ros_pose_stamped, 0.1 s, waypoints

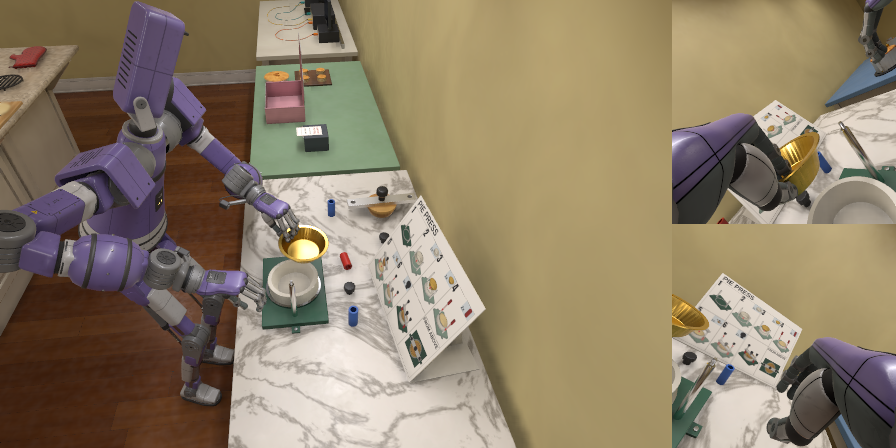R 452 -358 1064, 42 6 -90, 89 13 43, 31, tips 15 24 124, 21 70 125, 4 70 125, -13 70 121. L 473 -92 1035, 44 -22 -87, -78 39 -49, 1, tips 15 -35 124, 21 -51 126, 4 -51 125, -12 -54 122. Base. Camera 764 -1008 1920, -12 74 -66, 99 15 -1
right_pose: {position: {x: 0.4520, y: -0.3584, z: 1.0643}, orientation: {x: 0.639, y: 0.737, z: 0.166, w: 0.143}}
right_gripper: {position: 0.0315}
right_thumb: {thumb_x: 0.0148, thumb_y: 0.0236, thumb_z: 0.1242}
right_index: {index_x: 0.0213, index_y: 0.0702, index_z: 0.1252}
right_middle: {middle_x: 0.0040, middle_y: 0.0699, middle_z: 0.1250}
right_ring: {ring_x: -0.0126, ring_y: 0.0701, ring_z: 0.1213}
left_pose: {position: {x: 0.4734, y: -0.0924, z: 1.0345}, orientation: {x: -0.510, y: 0.822, z: -0.216, w: 0.134}}
left_gripper: {position: 0.0007}
left_thumb: {thumb_x: 0.0154, thumb_y: -0.0353, thumb_z: 0.1244}
left_index: {index_x: 0.0207, index_y: -0.0511, index_z: 0.1259}
left_middle: {middle_x: 0.0041, middle_y: -0.0509, middle_z: 0.1252}
left_ring: {ring_x: -0.0122, ring_y: -0.0543, ring_z: 0.1221}
base: {forward: 0.0000, left: 0.0000, turn_left: 0.000}

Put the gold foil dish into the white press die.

right_pose: {position: {x: 0.4523, y: -0.3584, z: 1.0632}, orientation: {x: 0.639, y: 0.737, z: 0.167, w: 0.143}}
right_gripper: {position: 0.0322}
right_thumb: {thumb_x: 0.0145, thumb_y: 0.0234, thumb_z: 0.1239}
right_index: {index_x: 0.0215, index_y: 0.0709, index_z: 0.1257}
right_middle: {middle_x: 0.0040, middle_y: 0.0700, middle_z: 0.1250}
left_pose: {position: {x: 0.4552, y: -0.1053, z: 0.9945}, orientation: {x: -0.506, y: 0.825, z: -0.217, w: 0.132}}
left_gripper: {position: 0.0000}
left_thumb: {thumb_x: 0.0160, thumb_y: -0.0400, thumb_z: 0.1227}
left_index: {index_x: 0.0207, index_y: -0.0470, index_z: 0.1245}
left_middle: {middle_x: 0.0041, middle_y: -0.0504, middle_z: 0.1250}
left_ring: {ring_x: -0.0126, ring_y: -0.0530, ring_z: 0.1213}
base: {forward: 0.0000, left: -0.0003, turn_left: -0.001}
